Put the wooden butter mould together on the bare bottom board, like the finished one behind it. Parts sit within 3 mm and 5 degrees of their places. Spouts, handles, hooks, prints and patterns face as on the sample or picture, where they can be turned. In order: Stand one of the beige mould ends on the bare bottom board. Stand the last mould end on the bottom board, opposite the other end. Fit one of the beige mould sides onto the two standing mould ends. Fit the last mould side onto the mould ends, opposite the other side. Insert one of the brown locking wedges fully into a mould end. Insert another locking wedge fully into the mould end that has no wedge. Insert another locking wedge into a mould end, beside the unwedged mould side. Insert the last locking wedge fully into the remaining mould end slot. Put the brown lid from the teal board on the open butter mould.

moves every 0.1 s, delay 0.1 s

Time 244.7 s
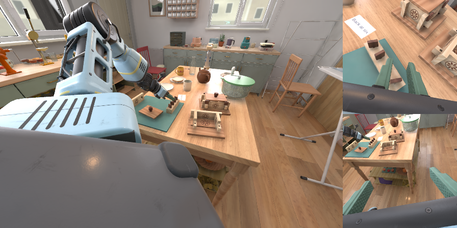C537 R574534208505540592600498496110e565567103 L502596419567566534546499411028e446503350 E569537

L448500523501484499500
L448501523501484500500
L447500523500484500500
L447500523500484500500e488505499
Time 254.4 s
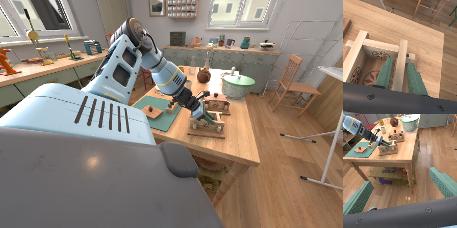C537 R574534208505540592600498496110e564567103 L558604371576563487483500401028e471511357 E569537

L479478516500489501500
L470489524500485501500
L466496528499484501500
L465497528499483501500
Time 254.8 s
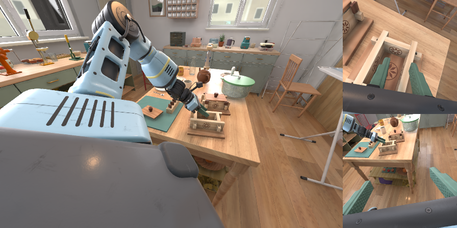C537 R574534208505540592600498496110e565567103 L548596379577564501501500400038e463503353 E569537

L465498528500482501500
L465499528500483501500
L464500527500483501500
L464500528500483501500
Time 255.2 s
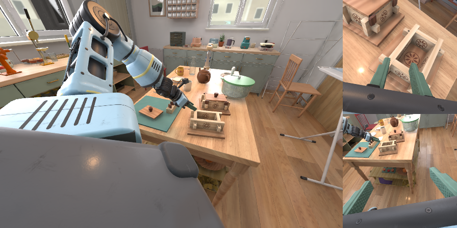C537 R574534208505540592600498496110e565567103 L532595392573565520527499404038e449503351 E569537

L467501525500484501500
L469500524500485502500e459525496
L468501524499485502500e465522494
L465501526499483501500e471521494
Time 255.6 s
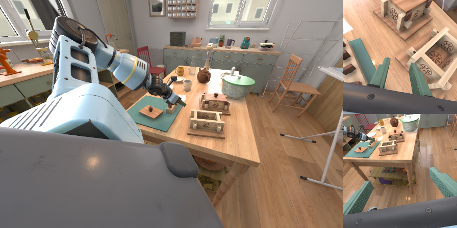C537 R574534208505540592600498496110e565567103 L518595403565567537549500413038e432511349 E569537

L467503525499483500500e477517494
L468503525500485501500
L475505519500488501500
L484507512500492501500
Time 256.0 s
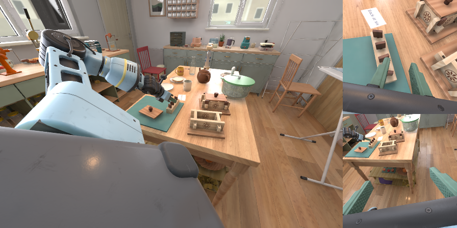C537 R574534208505540592600498496110e565567103 L503597413554568550568500427038e422518346 E569537

L493506506500496500500
hold
L500500500
hold
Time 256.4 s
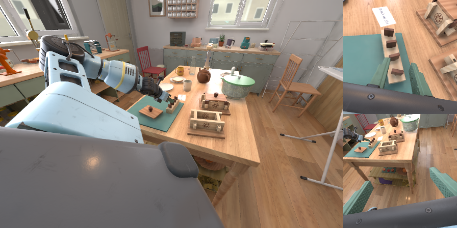C537 R574534208505540592600498496110e565567103 L500598415551568553572499431038e420521346 E569537

hold
L500505500
L500512500
L500516500
L500516500
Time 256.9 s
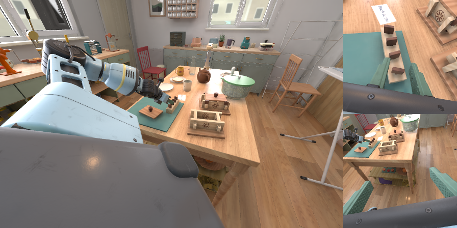C537 R574534208505540592600498496110e565567103 L500602415551568552572499431038e419523347 E569537

L500512499
hold
hold
L500500500500500501462
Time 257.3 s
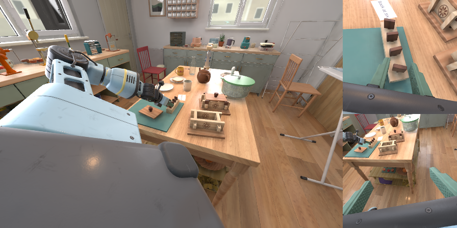C537 R574534208505540592600498496110e565567103 L500606415551568553572499431038e419527348 E569537

hold
hold
hold
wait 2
L500500501500497500500
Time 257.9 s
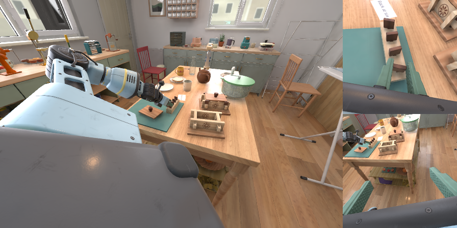C537 R574534208505540592600498496110e565567103 L500606415551568552572500431025e419527348 E569537

L500500501500493500500
L499499501500489500500
L499498501500487500500
L499493500500486499500
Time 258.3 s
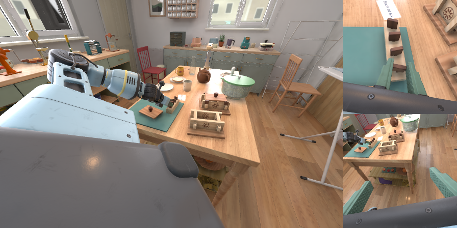C537 R574534208505540592600498496110e565567103 L500606415545569557578500438025e418530348 E569537

L500486500500487499500
L500475500500492500500
L501466498
L505462492500499500500
